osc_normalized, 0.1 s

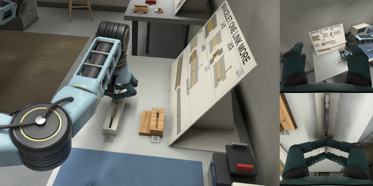R 482 99 37, 4 20 -98, -98 20 0, 0, tips 19 -5 109, 19 5 109, -19 6 109, -19 -6 109. L 386 309 393, 84 -46 -30, -51 -85 -15, 112, tips 19 66 131, 19 -66 131, -19 -66 131, -19 66 131. Base. Camera 461 -543 527, 11 79 -60, 99 -11 3

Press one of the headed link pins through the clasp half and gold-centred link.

[-0.005, 0.001, 0.006, 0.000, 0.000, 0.000, 1.00, 0.000, 0.000, 0.000, 0.000, 0.000, 0.000, 0.000, 0.000, 0.000, 0.000, 0.000, 0.000, 0.000, 0.000, 0.000, 0.000, 0.000, 0.000, -1.00, 0.000, 0.000, 0.000, 0.000, 0.000, 0.000, 0.000, 0.000, 0.000, 0.000, 0.000, 0.000, 0.000, 0.000, 0.000]
